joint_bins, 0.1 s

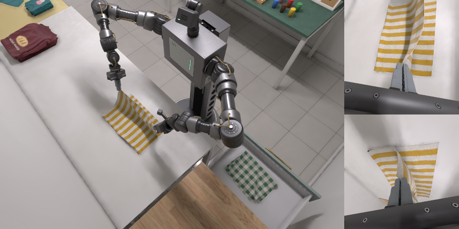R joints 111 51 -120 128 -40 -9 66, 494 -205 983, 32 44 -84, -93 -2 -37, 2. L joints 105 53 -117 128 -33 -9 -116, 486 175 983, 31 -57 -76, -93 -2 -37, 2. Torso joints 732. Base. Camera 757 710 2197, -29 -39 -88, -77 64 -3

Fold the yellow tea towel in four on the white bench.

124 127 126 133 127 116 130 2 123 127 127 130 129 121 127 0 128 128 128 128
